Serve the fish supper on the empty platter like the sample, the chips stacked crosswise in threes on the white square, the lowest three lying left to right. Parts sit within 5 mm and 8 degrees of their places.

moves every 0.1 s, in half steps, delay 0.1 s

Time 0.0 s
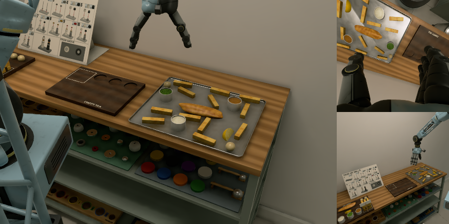C537 R494620509500600500400500510152t500408676i530590678m500590678r470590678e460485420

hold
Ri500503499r500503499
Ri500513494r500513494
Ri500520490r500520490
Ri500528482r500528482
Ri500522485r500522485
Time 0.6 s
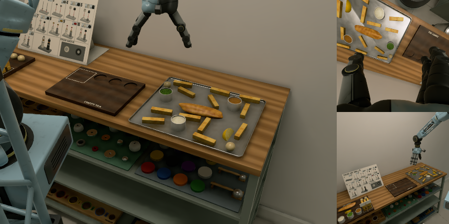C537 R494620509500600500400500510152t500408676i530605672m500590678r470605672e460485420

Ri500515489r500515489
Ri500508494r500508494
hold
hold
R501492502500502500500t500504500m500497500
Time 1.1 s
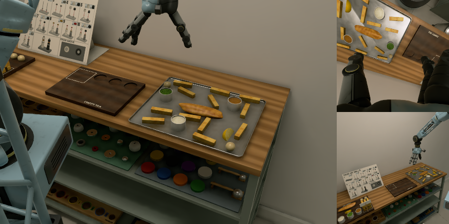C537 R494620509500600500400500510152t500407676i530624658m500590678r470624658e460485420

R501478504500504500500t500507500m500493500
R503474515500518500500t500510500m500490500
R504480528500536500500t500511500m500489500
R508490538501548502500t500510499m500490499
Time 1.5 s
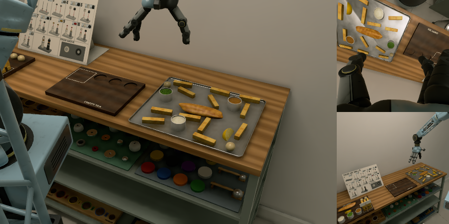C537 R495616510500600500402500518142t500416676i530623658m500581679r470623658e459484420

R505496537501552502500t500508499m500490499
R507498532501554502500t500506499m500490499
R504498528500554500500t500506500m500489500
R506498527500552500500t500507500m500489500
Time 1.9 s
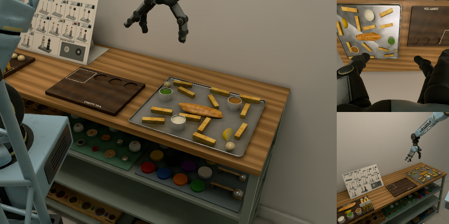C537 R496615518499600501417499556118t500426676i530623658m500567678r470623658e457487427

R505498526500552500500t500508500m500488500
R507498524501554502500t500508500m500488500
R505500526503554501500t500509500m500488500
R505502526503552501500t500509500m500488500
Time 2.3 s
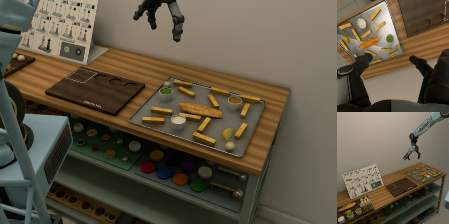C537 R497615523499600501440498580098t500433676i530623658m500555678r470623658e456488430

R504502524502552499500t500509500m500488500
R503504527500552500500t500509500m500488500
R505508526500554500500t500509500m500488500
R505516526503554501500t500509500m500488500
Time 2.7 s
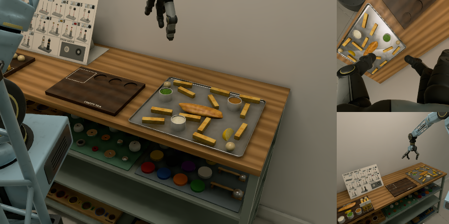C537 R498616528499600502473498596075t500442676i530623658m500541678r470623658e454490435

R505520526502552499500t500510500m500495500
R506530527502552499500t500511500m500495500
R505544530502552499500t500512500
R505566530502550499500t500512500
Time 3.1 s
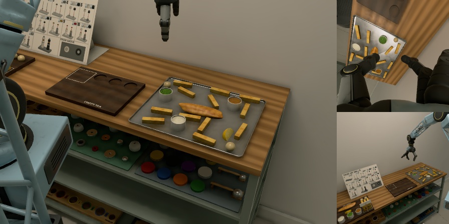C537 R499621533500600503511497599056t500453676i530623658m500532678r470623658e452494442

R504584528502544499500t500512500
R504598524502534499500t500504499i500501499m500492499r500501499
R505602518502524499500t500513496i500498502m500477493r500498502
R502602513502514499500t500502500i500501499m500501501r500501499
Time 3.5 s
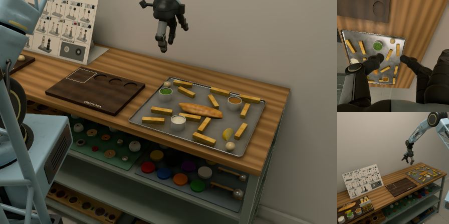C537 R500638539502600503538496592040t500464676i530623659m500528677r470623659e452502452

R501600509502508499500t500502501i500502498m500507502r500502498
R502592506502504499500
R501582502i500503497m500506501r500503497
R500566500
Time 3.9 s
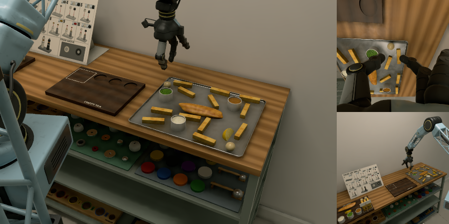C537 R501657541502600504544496590039t500467676i530622659m500529678r470622659e455512461

R500554500
R500534500
hold
R499502498
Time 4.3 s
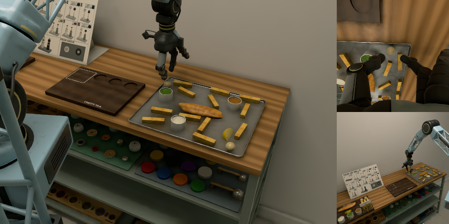C537 R501667541502600504544496590040t500467676i530622659m500530678r470622659e458518465

hold
hold
R501512494500490500500
R501526490500482500500
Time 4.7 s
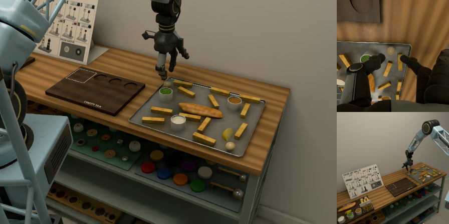C537 R500667541502600504543495590040t500467676i530622659m500530678r470622659e458518465

R501538490500484500500
R498540497
R497538499
R498536501
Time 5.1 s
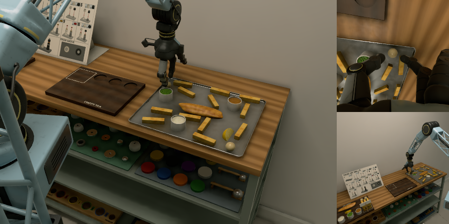C537 R500674539502600504535495593040t500467676i530622659m500530678r470622659e460521466

R500528500
R500520500
R500514500
R500510500
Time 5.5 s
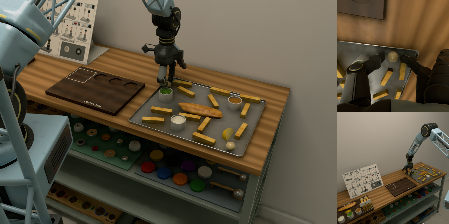C537 R500680539502600504535495593040t500467676i530622659m500530678r470622659e461525468

hold
hold
Rt500504500i500503497m500496500r500503497
R500500500t500505500m500494500
Rt500505500
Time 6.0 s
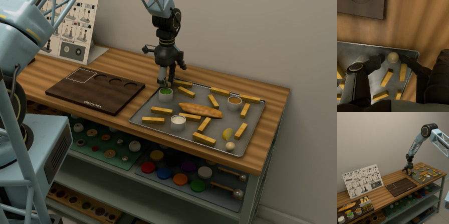C537 R500680539502600504535496593038t500468676i530622660m500529678r470622660e462526469

Rt500505500i500503497m500494500r500503497
Rt500505500m500494500
Rt500505500m500494500
Rt500503499i500502498m500496498r500502498
R500498500t500502499i500500499r500500499
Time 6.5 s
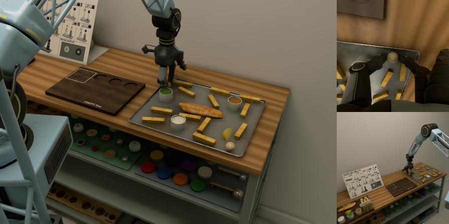C537 R500680539502600504535496593028t500472676i530621660m500524679r470621660e462525468

R498482501i500499501r500499501
R492460498
R465442497
R433438494i500500499r500500499
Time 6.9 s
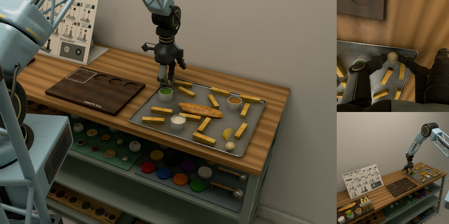C537 R500677539502600504535495593027t500472676i530618663m500523678r470618663e461523467

R401448491500502500500
R382462489
R371476487498504501500i500495503r500496503
R370484488498504501500
